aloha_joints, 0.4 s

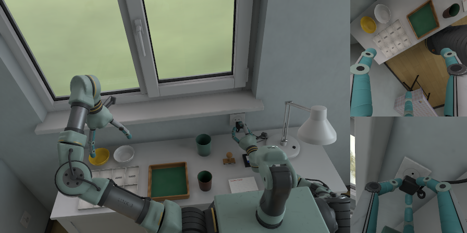R joints 35 20 -55 88 -42 -46 -77, 686 -83 106, 98 17 8, 7 4 -100, 36, tips 0 -24 145, 23 14 146, -24 14 146. L joints 163 59 -138 80 -125 151 -141, 376 495 450, 0 0 -100, 0 -100 0, 142, tips 0 82 147, 71 -41 147, -71 -41 147. Torso joints 347. Camera -300 188 1158, 73 5 -68, -4 -99 -11
[2.844, 1.023, -2.416, 1.388, -2.173, 2.634, -2.459, 1.00, 0.000, 0.082, 0.147, 0.071, -0.041, 0.147, -0.071, -0.041, 0.147, 0.603, 0.358, -0.952, 1.543, -0.725, -0.796, -1.344, 0.25, 0.000, -0.024, 0.145, 0.023, 0.014, 0.146, -0.024, 0.014, 0.146, 0.347]

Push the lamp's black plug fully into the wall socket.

[2.845, 1.023, -2.417, 1.388, -2.173, 2.635, -2.460, 1.00, 0.000, 0.082, 0.147, 0.071, -0.041, 0.147, -0.071, -0.041, 0.147, 0.632, 0.351, -0.957, 1.493, -0.744, -0.747, -1.323, 0.15, 0.000, -0.004, 0.136, -0.006, -0.001, 0.129, 0.004, -0.001, 0.131, 0.347]
